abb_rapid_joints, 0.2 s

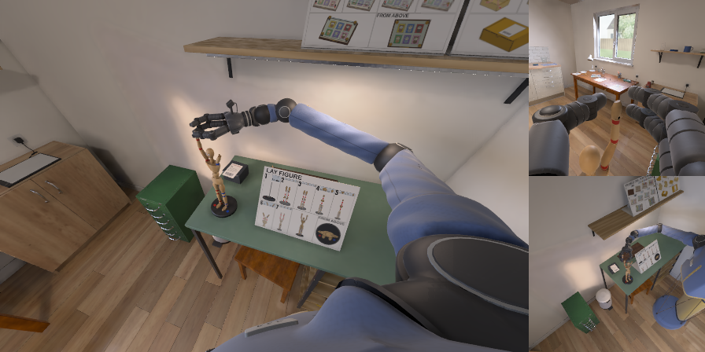R joints 59 50 -54 106 -32 32 159, 780 -31 445, 4 100 -8, 100 -4 0, 29, tips 0 -27 177, 15 25 178, -15 25 178. Torso joints 861. Base. Head -22 44. Camera 134 -39 781, 67 -27 -69, -38 -93 0
MoveAbsJ [59.4,50.0,-54.1,106.3,-32.1,32.4,158.5], vmax, fine, tool0;
g_MoveTo 29.4;
Set_thumb [0.0,-26.6,176.5];
Set_index [15.2,25.4,178.3];
Set_middle [-15.2,25.2,178.3];
Set_torso [860.9];
Set_base [0.0,0.0,0.0];
Set_head [-22.2,43.6];

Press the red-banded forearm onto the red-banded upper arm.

MoveAbsJ [59.4,50.3,-56.3,105.8,-32.1,32.2,156.8], vmax, fine, tool0;
g_MoveTo 29.7;
Set_thumb [0.0,-26.5,176.4];
Set_index [15.2,26.0,178.3];
Set_middle [-15.2,24.7,178.4];
Set_torso [859.1];
